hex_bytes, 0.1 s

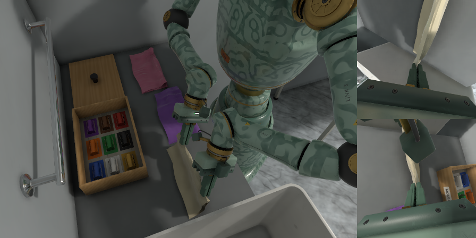R 15 698 425, -24 81 -54, -85 -45 -29, 2. L 73 696 255, -24 81 -54, 85 44 29, 2. Base. Camera 782, 0 81 59, 100 1 0

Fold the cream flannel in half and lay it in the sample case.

7F08CC77283C7F5820FFF81772E7707B9802822FFF800800800
